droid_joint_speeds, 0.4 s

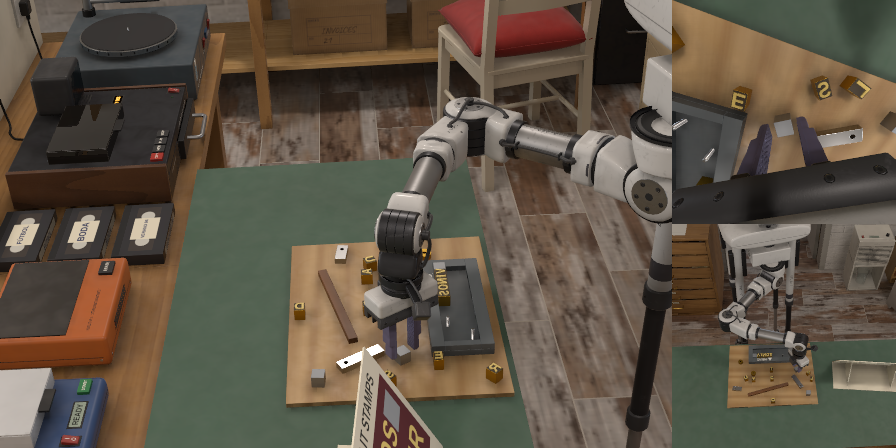R joints 57 90 -89 115 -90 91 -49, 687 1 41, 0 -1 -100, 96 29 0, 32. Torso joints 626. Base. Camera 1080 1266 1150, -19 -81 -55, -96 26 -5

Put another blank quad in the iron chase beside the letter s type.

[0.00, -0.02, -0.03, 0.00, -0.03, -0.02, 0.00, 1.00, 0.000, 0.000, 0.000, 0.000]
